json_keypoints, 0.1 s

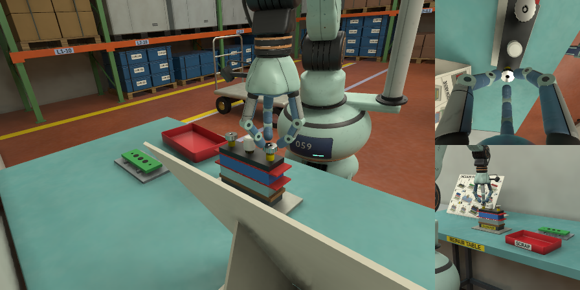R 474 34 154, 0 -1 -100, -86 51 0, 26, tips 0 -21 145, 19 9 146, -19 9 146. Base. Camera 898 211 357, -74 -52 -42, -55 83 -7
{"arm": {"points": [474.3, 35.1, 273.8, 494.1, 22.1, 153.9, 454.5, 45.8, 153.7], "thumb": [0.0, -20.6, 145.5], "index": [19.3, 9.1, 145.7], "middle": [-19.2, 9.1, 145.5]}, "base": [0.0, 0.0, 0.000]}

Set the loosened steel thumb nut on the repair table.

{"arm": {"points": [474.8, 34.9, 273.8, 486.8, 12.3, 153.9, 461.7, 55.6, 153.7], "thumb": [0.0, -23.6, 146.5], "index": [20.8, 10.7, 146.0], "middle": [-20.2, 11.1, 146.5]}}
